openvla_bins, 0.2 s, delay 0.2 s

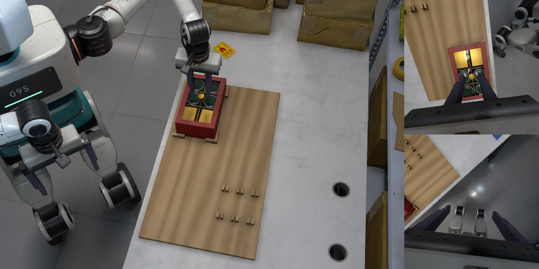R -333 107 1147, 3 54 84, -87 43 -25, 128. L -6 -136 1447, 3 55 84, -97 -18 15, 39. Base. Camera 1272, -3 -54 -84

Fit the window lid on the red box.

128 128 128 128 128 128 255 114 142 102 128 128 128 79 128 128 128
